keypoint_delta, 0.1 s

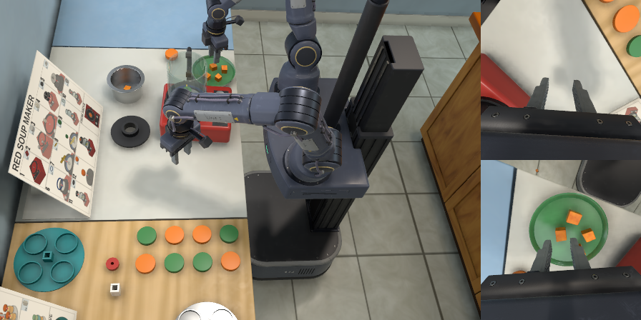R 15 1239 1252, 0 100 0, 46 0 -89, 29. L -68 1155 763, 0 100 0, -66 0 -75, 38. Base. Camera 2168, 7 83 55, 100 -9 0

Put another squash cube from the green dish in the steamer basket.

R500508500501499500502499500 L500500500500500500500500500 B500500500
